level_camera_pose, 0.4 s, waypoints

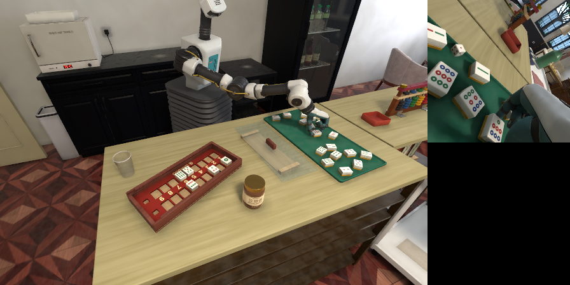R 481 582 856, 15 97 -21, 96 -9 25, 22, tips 15 21 125, 15 72 126, 6 43 74, -10 40 66, -22 39 59. Base. Camera 611, -2 60 80, 100 3 0
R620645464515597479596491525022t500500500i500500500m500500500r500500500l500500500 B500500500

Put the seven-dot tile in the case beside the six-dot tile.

R615635461515597479596491525006t501515496i502485496m500500495r500500496l501501496
